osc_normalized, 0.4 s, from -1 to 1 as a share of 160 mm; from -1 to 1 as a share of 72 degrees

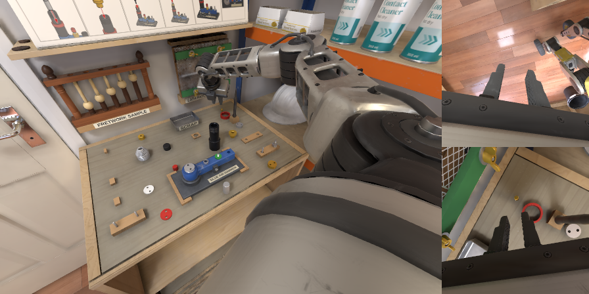R 547 -560 93, 22 -46 -86, -90 -43 0, 21. L 310 309 239, 0 0 -100, -71 -70 0, 35. Base. Head -49 44. Camera 94 -62 468, 47 -54 -69, -75 -66 0

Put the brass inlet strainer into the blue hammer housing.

[0.068, -0.206, -0.197, -0.008, -0.003, 0.031, 0.62, 0.000, 0.000, 0.000, 0.000, 0.000, 0.000, 0.36, 0.000, 0.000, 0.000, 0.000, 0.000]
